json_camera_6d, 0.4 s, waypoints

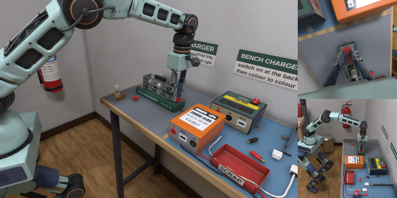R 118 -18 757, -3 87 48, -72 32 -62, 28. Base. Camera 417, 3 -87 -49
{"arm": {"position": [0.118, -0.018, 0.757], "rotation": [0.693, 0.367, -0.621, -0.720, 0.317, -0.617], "gripper": 0.028}, "base": [0.000, 0.000, 0.000]}

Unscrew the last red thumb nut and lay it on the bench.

{"arm": {"position": [0.129, -0.007, 0.739], "rotation": [0.697, 0.367, -0.617, -0.717, 0.319, -0.620], "gripper": 0.027}, "base": [0.000, 0.000, 0.000]}
